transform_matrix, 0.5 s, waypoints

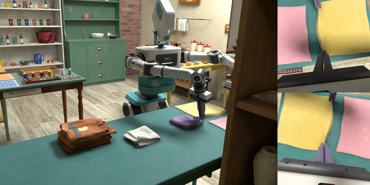R 618 -113 799, -6 28 -96, 100 0 -6, 4. L 624 108 798, -5 -28 -96, -100 0 6, 4. Base. Camera 1562 -1200 1350, -79 54 -29, 56 83 2
right matrix: 0.012 0.998 -0.057 0.618 0.960 0.004 0.280 -0.113 0.279 -0.059 -0.958 0.799; gripper: 0.004
left matrix: 0.015 -0.998 -0.054 0.624 -0.960 0.001 -0.278 0.108 0.278 0.056 -0.959 0.798; gripper: 0.004
base: 0.000 0.000 0.000

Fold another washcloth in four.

right matrix: -0.018 0.998 0.053 0.596 0.958 0.002 0.288 -0.112 0.287 0.056 -0.956 0.850; gripper: 0.002
left matrix: -0.017 -0.998 0.055 0.602 -0.958 0.001 -0.287 0.109 0.287 -0.058 -0.956 0.851; gripper: 0.001
